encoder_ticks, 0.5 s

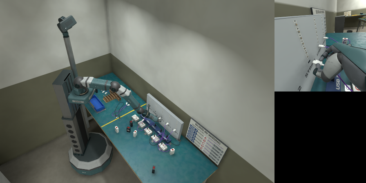R joints 2 83 61 -21 62, 838 5 113, 54 51 -67, 68 -73 0, 4, tips 20 33 108, 18 58 109, 6 45 63. Torso joints 819. Base. Camera 777 -1353 1617, -10 76 -65, 99 14 1
2075,2993,2739,1804,2748,4,20,33,108,18,58,109,6,45,63,819,0,0,2048

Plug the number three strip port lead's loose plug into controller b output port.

2078,2987,2754,1794,2748,0,21,60,87,24,32,88,6,45,63,819,0,0,2048
